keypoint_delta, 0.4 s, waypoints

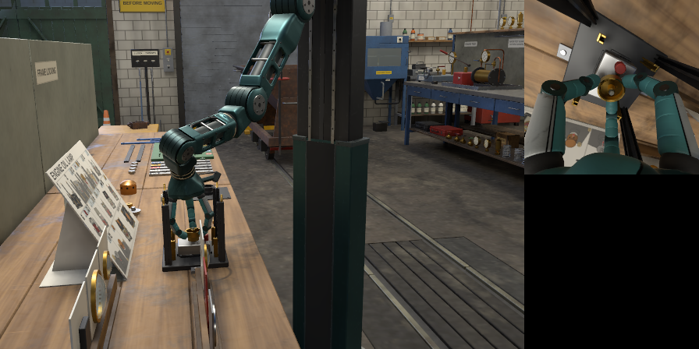R -181 444 1256, 11 99 1, 11 0 -99, 35, tips 0 -27 152, 22 13 152, -22 13 152. Base. Camera 517, 0 23 97, 100 1 0

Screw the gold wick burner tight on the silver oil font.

R500500498496501506504501498t500499500i501500500m499501500 B500500500
